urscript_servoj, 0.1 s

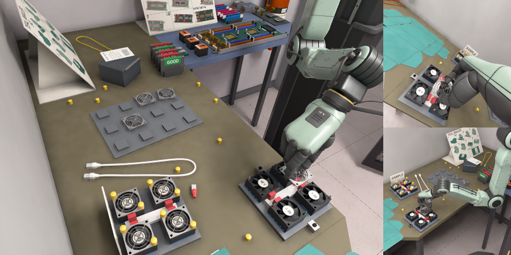R joints -49 -4 122 -29 -93 47, 425 261 102, 1 3 -100, 99 -10 1, 23, tips 20 27 148, 20 84 150, 8 54 76, -13 51 67. Torso joints 745. Base. Camera 889 398 594, -48 -55 -69, -79 61 5
servoj([-0.8520, -0.0615, 2.1261, -0.5078, -1.6225, 0.8228])
rq_move(205)
set_thumb([0.020, 0.027, 0.148])
set_index([0.020, 0.084, 0.150])
set_middle([0.008, 0.054, 0.076])
set_ring([-0.013, 0.051, 0.067])
set_torso([0.745])
set_base([0.000, 0.000, 0.0000])

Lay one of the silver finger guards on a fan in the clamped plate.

servoj([-0.9527, -0.0071, 2.0511, -0.5425, -1.6529, 0.9234])
rq_move(239)
set_thumb([0.020, 0.037, 0.147])
set_index([0.022, 0.074, 0.148])
set_middle([0.008, 0.054, 0.075])
